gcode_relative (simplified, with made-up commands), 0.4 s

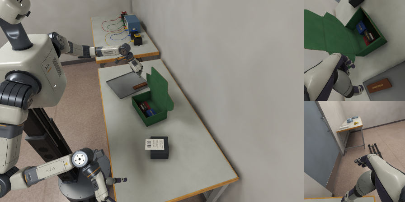R 439 -495 1045, 77 -7 -64, -9 -100 0, 96, tips 15 -12 123, 21 106 124, 4 106 125, -13 107 122, -28 104 102. L 530 405 1006, 12 38 -91, -60 77 24, 36, tips 15 -12 124, 15 -82 125, 6 -43 74, -10 -40 66, -21 -39 60. Base. Camera 529 -755 1807, 7 72 -69, 99 -10 0

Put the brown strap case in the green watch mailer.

T2 G91 G1 X0.0 Y55.4 Z-65.9 A-1.0 B-15.0 C-7.4 S36.2
